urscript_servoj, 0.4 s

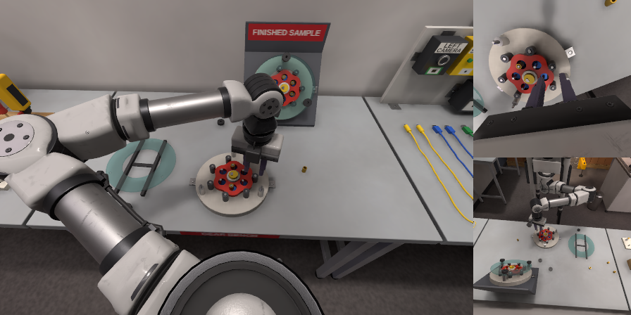R joints -63 101 82 132 76 89 -55, 588 -28 93, 0 0 -100, -25 -97 0, 29. Torso joints 622. Base. Head 3 50. Camera 246 4 549, 64 3 -77, 5 -100 0
servoj([-1.0993, 1.7656, 1.4282, 2.3045, 1.3301, 1.5458, -0.9650])
rq_move(188)
set_torso([0.622])
set_base([0.000, 0.000, 0.0000])
set_head([0.0464, 0.8788])

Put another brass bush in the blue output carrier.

servoj([-0.8035, 1.7716, 1.4722, 2.1391, 1.3449, 1.5442, -0.9711])
set_base([0.000, 0.000, 0.0001])
